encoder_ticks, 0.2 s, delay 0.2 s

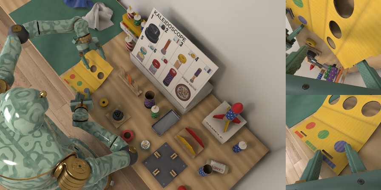R joints 54 17 -94 120 13 -72 -99, 373 120 17, 55 66 -51, 77 -64 0, 46. L joints 94 45 -98 76 -69 85 88, 535 178 85, -23 -67 -70, 96 -2 -29, 101. Torso joints 258. Base. Camera 198 -502 1416, 26 25 -93, 69 -72 -1
2662,2240,982,3410,2197,1224,922,46,3114,2556,937,2908,1258,3010,3054,101,258,0,0,2048

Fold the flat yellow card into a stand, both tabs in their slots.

2662,2236,977,3391,2218,1225,919,46,3124,2622,957,3002,1275,2995,3094,100,257,0,0,2048
